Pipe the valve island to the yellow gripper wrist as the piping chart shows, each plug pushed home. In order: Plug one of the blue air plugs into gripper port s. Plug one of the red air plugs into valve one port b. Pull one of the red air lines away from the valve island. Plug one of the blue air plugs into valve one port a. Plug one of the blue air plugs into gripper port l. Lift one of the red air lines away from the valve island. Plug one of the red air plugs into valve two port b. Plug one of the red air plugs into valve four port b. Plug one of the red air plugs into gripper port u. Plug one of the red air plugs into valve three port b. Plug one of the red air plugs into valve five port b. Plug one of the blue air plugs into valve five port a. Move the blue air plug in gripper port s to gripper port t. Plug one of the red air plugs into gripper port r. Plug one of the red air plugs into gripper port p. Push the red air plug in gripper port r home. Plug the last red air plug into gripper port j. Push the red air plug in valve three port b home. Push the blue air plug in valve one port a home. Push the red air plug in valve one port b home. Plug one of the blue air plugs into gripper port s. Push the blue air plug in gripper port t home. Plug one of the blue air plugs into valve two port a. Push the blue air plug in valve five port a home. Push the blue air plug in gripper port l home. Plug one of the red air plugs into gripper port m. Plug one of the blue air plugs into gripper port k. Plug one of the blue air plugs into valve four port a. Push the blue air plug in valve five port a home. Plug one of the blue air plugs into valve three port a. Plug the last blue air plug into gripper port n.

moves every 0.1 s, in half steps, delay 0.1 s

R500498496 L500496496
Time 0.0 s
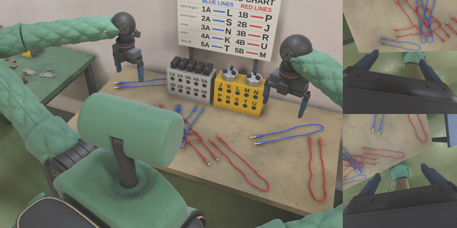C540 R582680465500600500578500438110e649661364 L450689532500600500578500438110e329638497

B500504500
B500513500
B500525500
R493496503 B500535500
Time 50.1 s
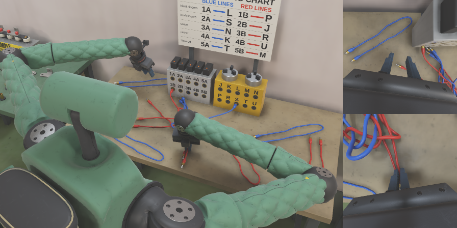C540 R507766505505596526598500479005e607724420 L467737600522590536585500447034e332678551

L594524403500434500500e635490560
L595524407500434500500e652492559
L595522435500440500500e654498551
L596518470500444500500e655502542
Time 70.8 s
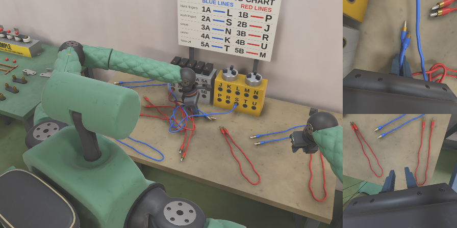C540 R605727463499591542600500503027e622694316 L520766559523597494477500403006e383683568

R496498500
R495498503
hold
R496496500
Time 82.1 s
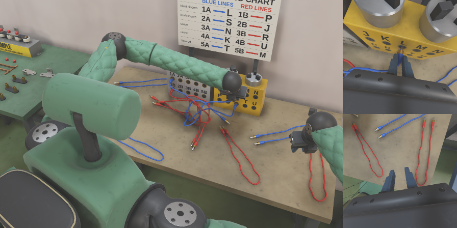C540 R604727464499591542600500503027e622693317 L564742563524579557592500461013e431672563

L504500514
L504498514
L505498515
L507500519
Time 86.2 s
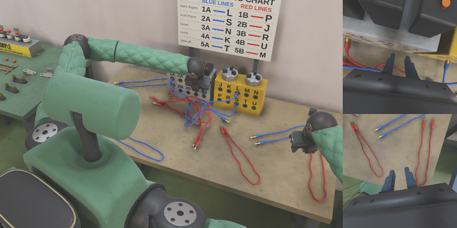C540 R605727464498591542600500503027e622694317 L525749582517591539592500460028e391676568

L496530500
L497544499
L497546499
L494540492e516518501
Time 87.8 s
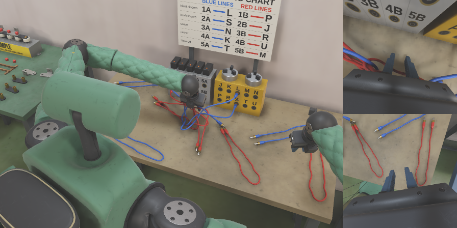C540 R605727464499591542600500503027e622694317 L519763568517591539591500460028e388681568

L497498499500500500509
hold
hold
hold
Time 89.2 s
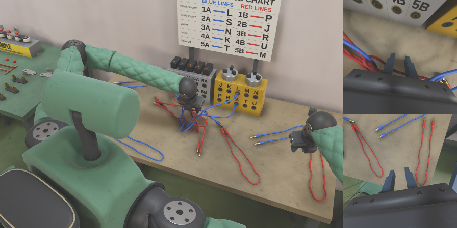C540 R604727464499591542600500503027e622694317 L516762564517591538591500459027e386681568

L490432469e497470499
L486418465500498500505e501466497
L480416472500492500500e498464496
L471424485500482500500
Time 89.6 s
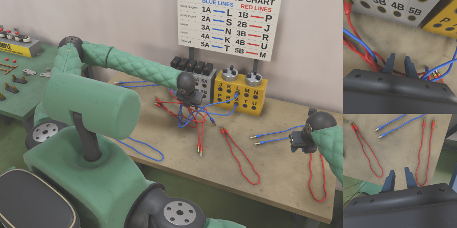C540 R605727464499591542600500503027e622694316 L514747559517591539592499461032e383674567

L455450508501468502500
L440468533501454502500
L432486552500444500500e479498497
L427496561500438500500
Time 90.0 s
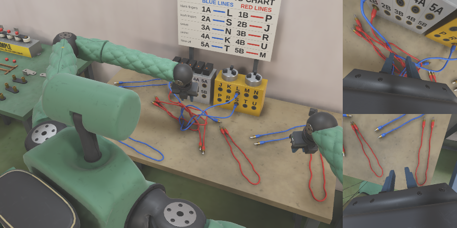C540 R605727463499591542600500503027e622694317 L505741562507590542599500484032e377672566

L427498561500438500500
L430498557500440500500
L433496554500442500500e483502497
L440496546500450500500
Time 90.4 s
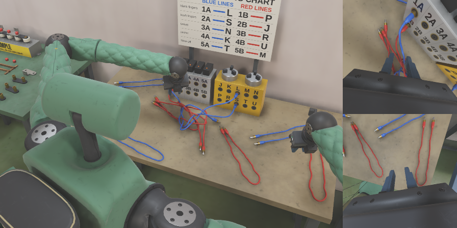C540 R605727464499591542600500503027e622694317 L490741575489591541596500528032e371673565

L451494536500460500500
L466496522500474500500
L484498512501486502500
L493498503
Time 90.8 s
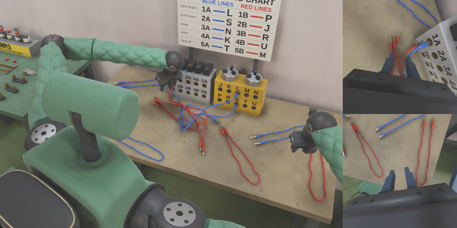C540 R604727464499591542600500503027e622694317 L481740582478591536585500552032e367674564

hold
hold
L494510496499492489488
L490526494500482476500
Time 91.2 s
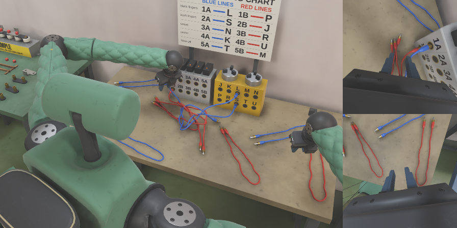C540 R605727464498591542600500503027e622694317 L481741582479591536584498554032e366674564

L485542492503474463500
L484550490506470455500
L485552492506472457500e447538485
L488548497507478463500
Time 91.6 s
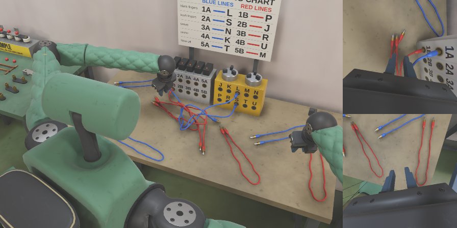C540 R604727464499591542600500503027e622694317 L479750580496593536570477568020e354682561

L493544503505486478500
L497544508504494489500
L501536513
L501530513
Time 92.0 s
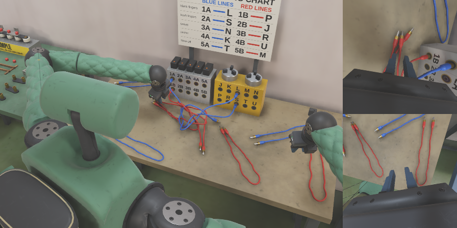C540 R604727464499591542600500503027e622693317 L478759581505592539560466572020e350687560

L500522509500500500500
L499516507
L497508504
L498504501500500500480
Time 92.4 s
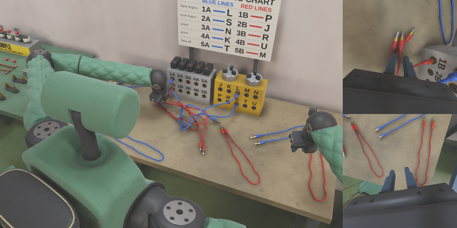C540 R604727464499591542600500503027e622693317 L478764583505592539560466572020e351688560

hold
hold
hold
L497496499
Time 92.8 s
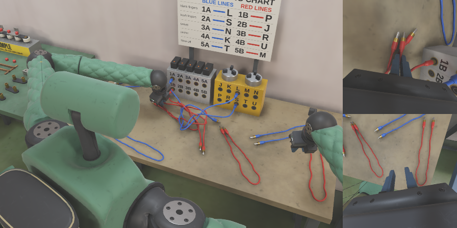C540 R604727464499591542600500503027e622693317 L478765584505592539560466573005e351689560

hold
hold
hold
L494480492498498501500
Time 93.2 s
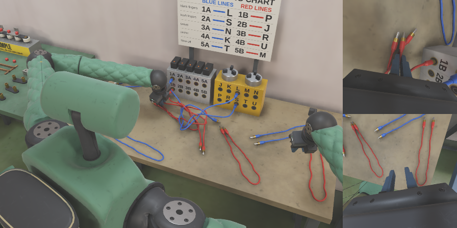C540 R604727464499591542600500503027e622693317 L478765584505592539560466572005e351689560

L486466484494496505500
L480472472480490514500
L477488465469482523500
L478498464464480526500
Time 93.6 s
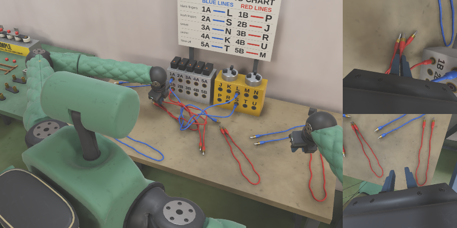C540 R604727464499591542600500503027e622693317 L475761579497595530558477578005e353687561

L480506467468482522500e542496514
L483518473478490515500
L487526482492496506525
L490520489
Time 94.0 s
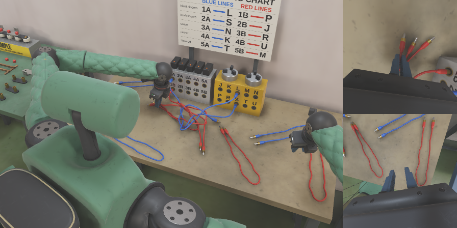C540 R605727464498591542600500503027e622693317 L471763574482598511551500586005e356687562

hold
hold
hold
hold
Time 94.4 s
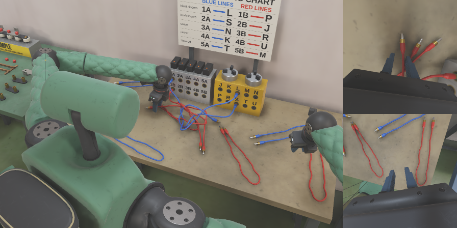C540 R604727464499591542600500503027e622693317 L471765573482598511551500586030e356687562

hold
hold
L487506506501486502494
L475514512502472504492
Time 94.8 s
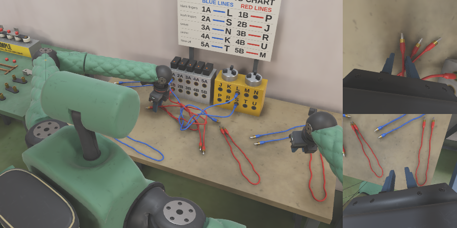C540 R604727464499591542600500503027e622693317 L471765573482598511550500586030e356688562

L464512517503466505500
L464502517503470507500
L476498511502480504500
hold
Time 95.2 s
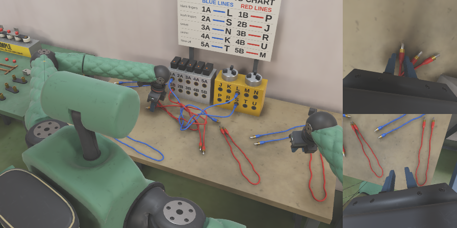C540 R604727464499591542600500503027e622693317 L464767577476597508530500595022e354689561

hold
L499496498501500502478
hold
hold
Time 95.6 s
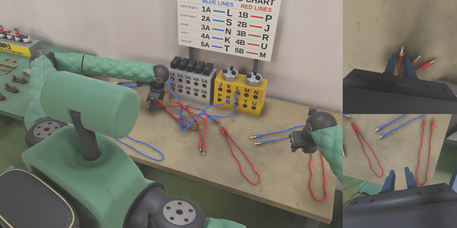C540 R604727464499591542600500503027e622693317 L464767577475597507528500596022e354689561

hold
hold
hold
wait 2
L502472499
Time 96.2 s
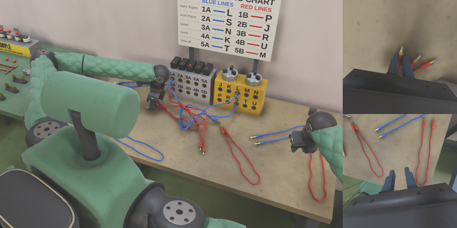C540 R604727464499591542600500503027e622693317 L464767577475597507528500596013e354689561

L506442499500504500500e513480505
Re503504512 L515410499501516502500e519466507
L521390501503532505500e528460509
L528398507503546507500e536460510
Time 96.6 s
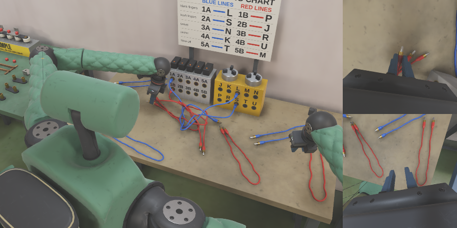C540 R604727464499591542600500503027e622693317 L467751577475596511539499592013e355682562

L532418512504556509500
L532446512507560510500
L533462513509562509500
L533476513511562508500
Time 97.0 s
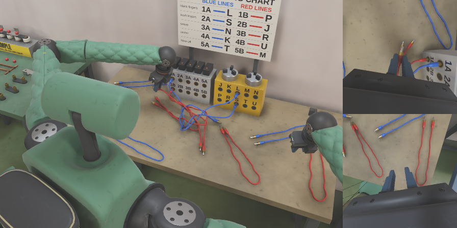C540 R605727464499591542600500503027e622694317 L474739580476594526573500568013e360677563

L535484512510562506500e525488506
L536490510511562504500e520490504
L536494512511562504500e512492503
L536496512512562503500e505500502
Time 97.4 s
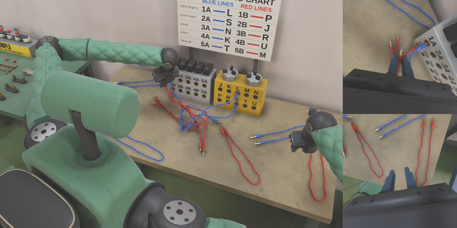C540 R604727464499591542600500503027e622693317 L482737583487590541596500529013e363674563

L538494511512562501500e500500500
L537492509511560499500e493502499
L537492509510560498500e490506498
L535494508510554498500e488508499
